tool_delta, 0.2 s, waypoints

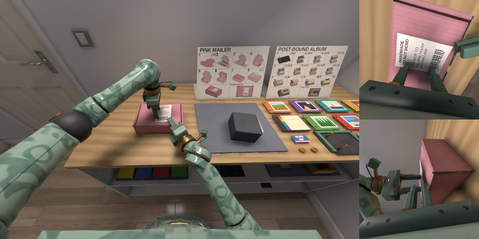R -40 410 348, -49 10 86, 24 97 2, 12. L -111 419 419, 0 100 1, 1 1 -100, 48. Base. Head 0 49. Camera 1354, 0 75 66, 100 0 0

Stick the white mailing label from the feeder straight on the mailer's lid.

R520497472500500500500 L499500504499500500500 B500500500
